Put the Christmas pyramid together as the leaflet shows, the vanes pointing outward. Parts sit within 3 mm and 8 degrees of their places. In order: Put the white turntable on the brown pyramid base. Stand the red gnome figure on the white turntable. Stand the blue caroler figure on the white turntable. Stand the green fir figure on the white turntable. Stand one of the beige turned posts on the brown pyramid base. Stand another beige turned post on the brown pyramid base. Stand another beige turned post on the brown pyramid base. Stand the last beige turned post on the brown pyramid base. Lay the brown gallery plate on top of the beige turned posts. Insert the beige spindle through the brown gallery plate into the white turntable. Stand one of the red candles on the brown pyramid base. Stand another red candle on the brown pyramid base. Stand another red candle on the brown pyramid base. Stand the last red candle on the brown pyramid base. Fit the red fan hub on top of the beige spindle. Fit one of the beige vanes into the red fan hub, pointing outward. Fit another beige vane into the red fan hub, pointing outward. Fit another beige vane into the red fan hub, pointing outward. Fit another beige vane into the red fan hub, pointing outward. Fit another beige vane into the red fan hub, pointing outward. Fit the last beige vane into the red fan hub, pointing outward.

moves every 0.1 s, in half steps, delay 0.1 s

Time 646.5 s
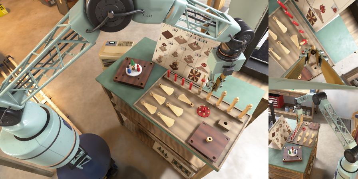C554 R583686381500600500600500506019e478549364

hold
hold
R500486500
R500468500
R500438502
R500416508
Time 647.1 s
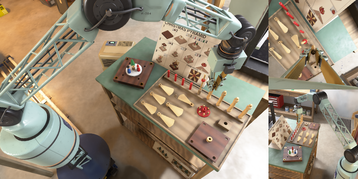C554 R583681381500600500600500506018e477548364

R501400524
R504402542
R505420564
R506440582
R506466584
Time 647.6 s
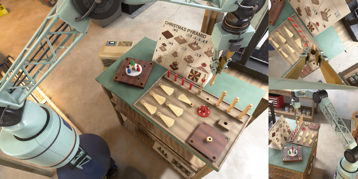C554 R584657392501600500600499506018e472541368

R505482576
R501494560
R492498550
R468496552
R443494559
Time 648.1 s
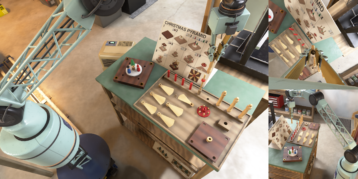C554 R583654409500600500600500506018e473545378

R419490564
R409490562
R403490559
R400488553
R398490551
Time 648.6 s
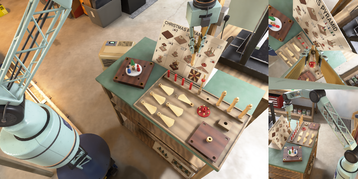C554 R561652425502600500600498506018e457528385

R400490551
R400490549
R398490547
R396492547
R398492547
